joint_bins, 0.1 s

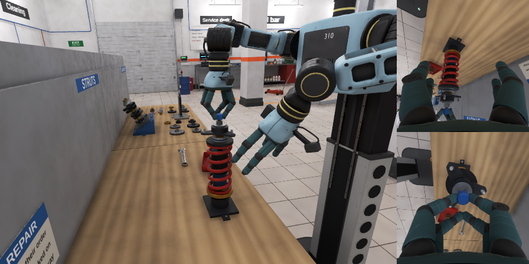R joints 103 10 -103 81 102 -80 63, 487 17 1091, 4 0 -100, 99 11 4, 13, tips 19 -14 128, 19 15 130, -19 4 126, -19 -5 126. L joints 106 77 -123 121 -83 44 67, 448 220 1030, 26 -45 -86, 86 50 0, 112, tips 19 66 131, 19 -66 131, -19 -66 131, -19 66 131. Torso joints 808. Base. Camera 696 687 1264, -20 -93 -31, -97 22 -3

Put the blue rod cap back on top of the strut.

128 128 128 129 128 128 128 0 129 113 134 128 150 140 128 145 138 128 110 138 128 128 128 128 128 128 128 255 128 128 128 128 128 128 128 128 128 128 128 128 128 128 128 128
